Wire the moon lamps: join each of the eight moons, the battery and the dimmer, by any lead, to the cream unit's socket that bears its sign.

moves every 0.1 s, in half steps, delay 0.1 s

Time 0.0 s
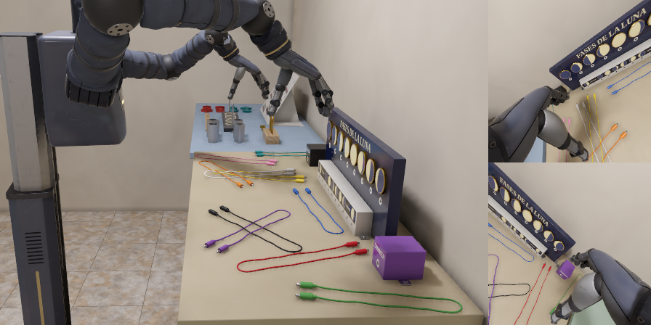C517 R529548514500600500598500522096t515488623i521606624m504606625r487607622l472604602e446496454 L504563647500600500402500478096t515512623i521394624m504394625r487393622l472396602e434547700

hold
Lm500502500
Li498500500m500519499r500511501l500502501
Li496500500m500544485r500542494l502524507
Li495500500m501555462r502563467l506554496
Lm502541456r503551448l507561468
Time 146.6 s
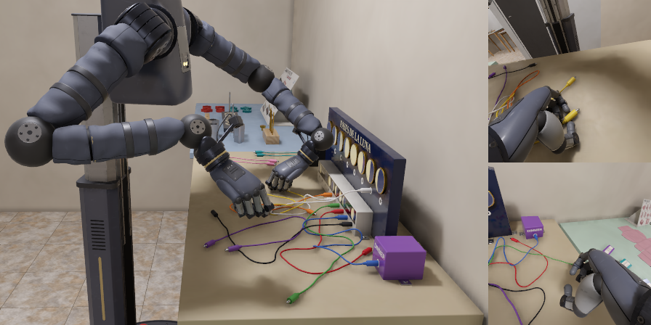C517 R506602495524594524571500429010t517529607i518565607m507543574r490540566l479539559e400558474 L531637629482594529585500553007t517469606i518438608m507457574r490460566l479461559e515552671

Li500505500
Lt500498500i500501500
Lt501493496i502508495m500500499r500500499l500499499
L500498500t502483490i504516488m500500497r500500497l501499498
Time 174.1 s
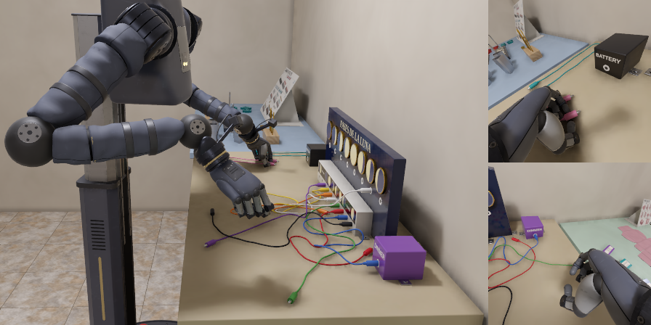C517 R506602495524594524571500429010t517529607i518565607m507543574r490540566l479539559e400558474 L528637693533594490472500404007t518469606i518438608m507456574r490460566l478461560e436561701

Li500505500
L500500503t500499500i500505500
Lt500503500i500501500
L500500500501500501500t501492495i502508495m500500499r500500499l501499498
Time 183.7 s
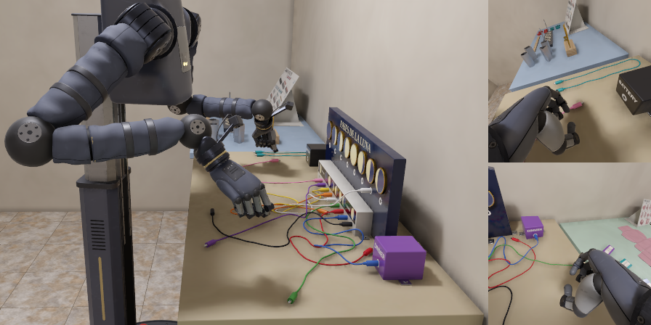C517 R506602495524594524571500429010t517529607i518565607m507543574r490540566l479539559e400558474 L530622693533594507524499403010t517471607i517435608m506457574r490460566l479460559e443575689

L490524542e487490510
L498528521
L503520509
hold
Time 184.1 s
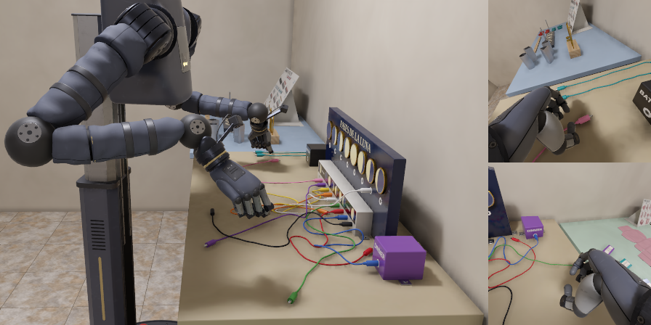C517 R506602495524594524571500429010t517529607i518565607m507543574r490540566l479539559e400559474 L527627703533594508524500403010t517471607i517435608m506457574r490460566l479460559e439573691

hold
L499500499
Li500499500
L506506500t500501500
L513514502
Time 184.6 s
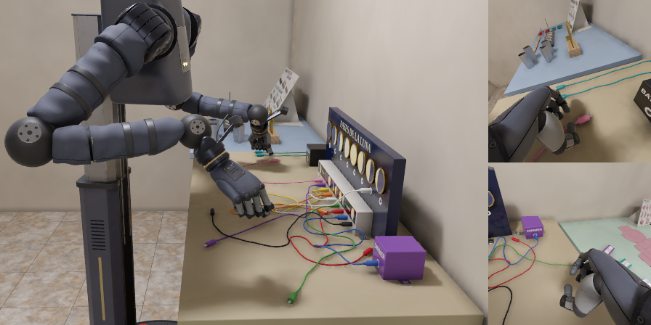C517 R506602495524594524571500429010t517529607i518565607m507543574r490540566l479539559e400559474 L527628703533594509525500403010t517471607i517435608m506457574r490460566l479460559e439573691

L518522502500498500500
L518526502
L516526502
L511522503
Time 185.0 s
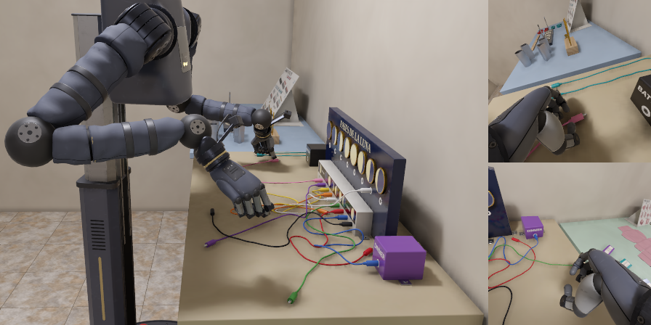C517 R506602495524594524571500429010t517529607i518565607m507543574r490540566l479539559e400559474 L531633704533594509525500403012t517472607i518434608m506456574r490460566l479460559e443575689

L506518500
L503512500
L500508500
hold
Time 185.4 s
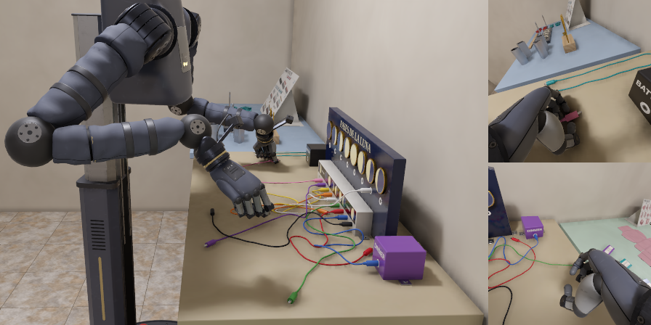C517 R506602495524594524571500429010t517529607i518565607m507543574r490540566l479539559e400559474 L532637704533594509525500403012t517472607i518434608m506456574r490460566l479460559e445577687

hold
Lt500499500i500501500
L501498501t500495500i500505500
hold
L501498501500502500500i501505500
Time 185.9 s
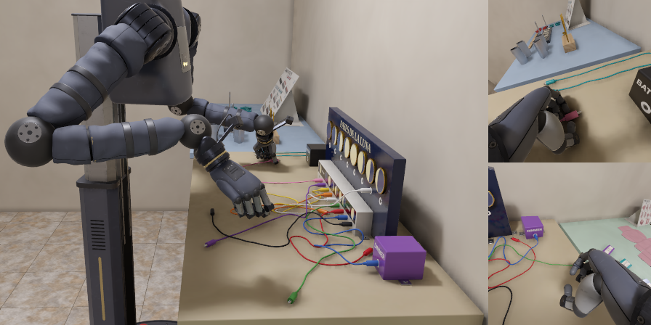C517 R506602495524594524571500429010t517529607i518565607m507543574r490540566l479539559e400559474 L532637704533594509525500403008t517469607i518437608m506456574r490460566l479460559e445577687

Li501506500
Lt500499500i501506500
Lt500498500i500506500
Lt501497497i501504497
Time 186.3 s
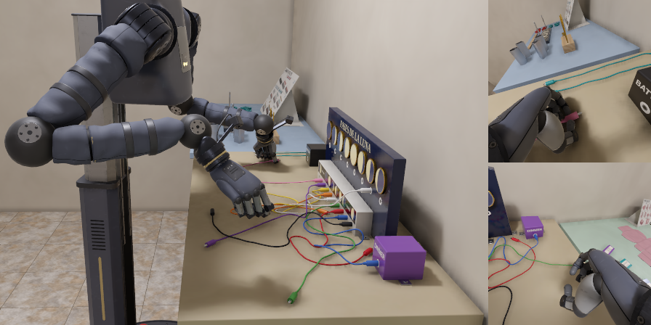C517 R506602495524594524571500429010t517529607i518565607m507543574r490540566l479539559e400559474 L532637704533594509525500403003t517467607i519442609m506456574r490460566l479460559e444577687

L500498500t502487492i503513491m500500497r500499498l500500498
L500490500t503478485i505520484r500500497e503494509
L504480499t503477485i505521484m500500497r500500497l501500497
L520476495494508500500t503476485i505523483m500500497r500500497
